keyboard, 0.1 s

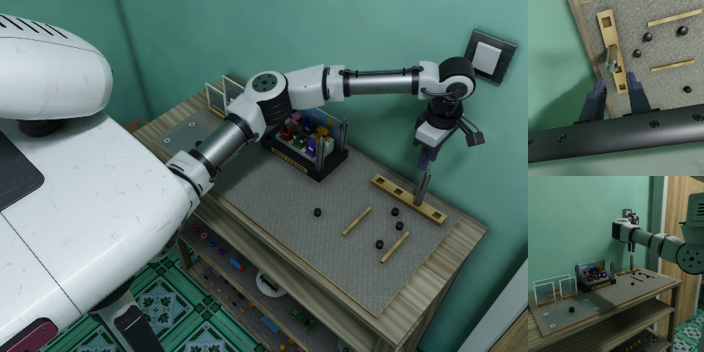R 342 769 712, -1 100 0, -70 0 -72, 29. Base. Camera 946, -3 75 66, 100 4 0

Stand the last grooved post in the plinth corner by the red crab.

> d1 f4 s1
